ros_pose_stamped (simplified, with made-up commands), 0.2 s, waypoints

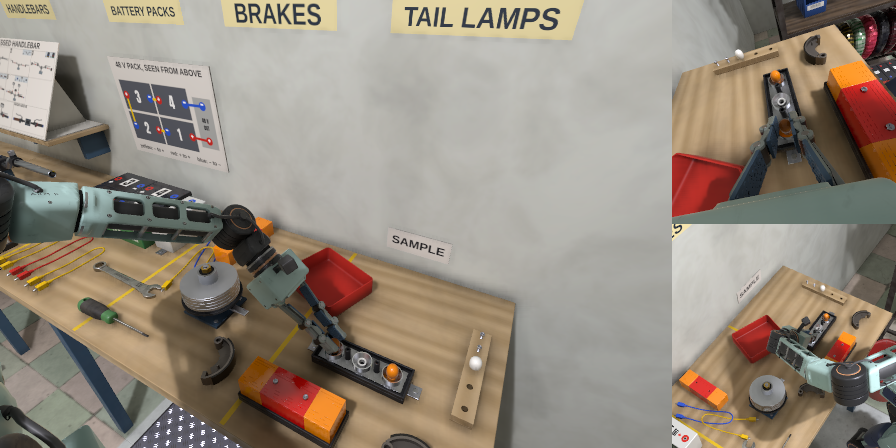R 458 123 53, 19 -71 -68, -97 -25 0, 20. Camera 135 -193 608, 61 57 -55, 68 -73 -1
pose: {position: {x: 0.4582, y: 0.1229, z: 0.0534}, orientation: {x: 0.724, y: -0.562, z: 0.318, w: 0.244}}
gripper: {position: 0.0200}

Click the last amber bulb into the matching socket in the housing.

pose: {position: {x: 0.4584, y: 0.1228, z: 0.0376}, orientation: {x: 0.725, y: -0.561, z: 0.315, w: 0.245}}
gripper: {position: 0.0002}
